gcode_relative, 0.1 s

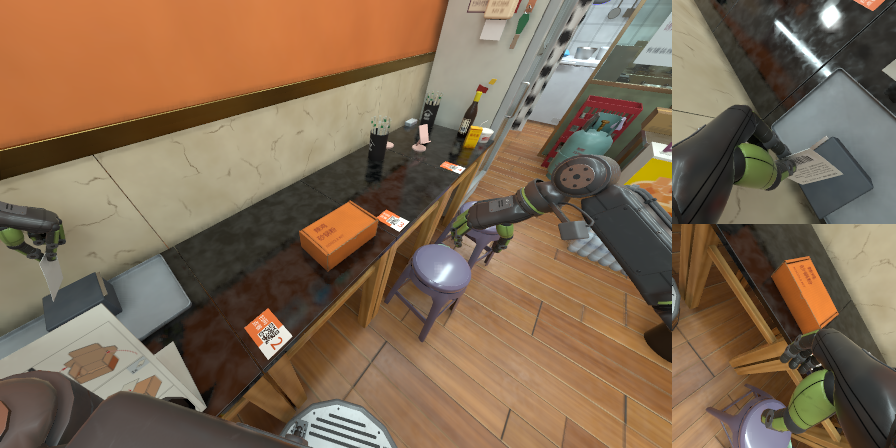R 516 -225 209, 8 -18 -98, 18 97 -16, 62, tips 15 8 125, 21 86 125, 4 85 125, -12 86 122, -27 88 109. L 251 709 217, -23 18 -96, -79 54 29, 0, tips 15 -40 124, 17 -49 125, 6 -44 64, -10 -41 57, -21 -41 52. Base. Camera 101 22 614, 70 16 -70, 23 -97 0

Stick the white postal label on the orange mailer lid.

T1 G91 G1 X0.0 Y0.0 Z0.0 A0.0 B0.0 C0.0 S62.2
T2 G91 G1 X18.2 Y-21.7 Z1.4 A1.4 B0.7 C-3.6 S0.0
